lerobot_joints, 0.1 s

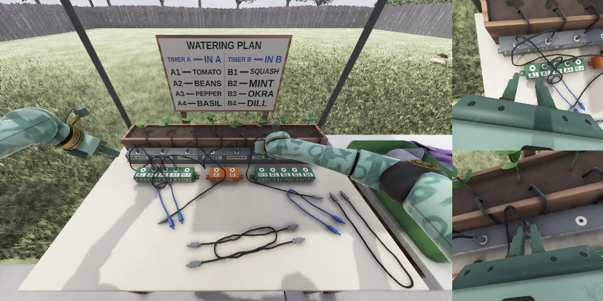R joints 78 31 -89 82 49 -65 87, 679 -173 103, 71 0 -71, 0 -100 1, 13. L joints 72 73 -64 96 102 -73 22, 558 419 194, 47 -16 -87, -34 -94 -1, 34. Torso joints 313. Base. Head 0 43. Camera 159 0 574, 73 0 -68, 0 -100 0
{"right_j1.pos": 78.3, "right_j2.pos": 30.8, "right_j3.pos": -89.2, "right_j4.pos": 81.6, "right_j5.pos": 49.4, "right_j6.pos": -65.3, "right_j7.pos": 87.3, "right_grip.pos": 12, "left_j1.pos": 72.1, "left_j2.pos": 72.7, "left_j3.pos": -64.4, "left_j4.pos": 96.0, "left_j5.pos": 101.6, "left_j6.pos": -72.9, "left_j7.pos": 21.8, "left_grip.pos": 31, "t1.pos": 312.6, "forward.pos": 0.0, "left.pos": 0.0, "turn_left.pos": 0.0, "pan.pos": -0.1, "tilt.pos": 43.0}

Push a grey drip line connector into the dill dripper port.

{"right_j1.pos": 78.2, "right_j2.pos": 30.9, "right_j3.pos": -89.2, "right_j4.pos": 81.7, "right_j5.pos": 49.2, "right_j6.pos": -65.4, "right_j7.pos": 87.5, "right_grip.pos": 0, "left_j1.pos": 72.1, "left_j2.pos": 72.7, "left_j3.pos": -64.4, "left_j4.pos": 95.9, "left_j5.pos": 101.6, "left_j6.pos": -72.9, "left_j7.pos": 21.8, "left_grip.pos": 31, "t1.pos": 312.8, "forward.pos": -0.1, "left.pos": 0.1, "turn_left.pos": 0.0, "pan.pos": -0.1, "tilt.pos": 43.0}
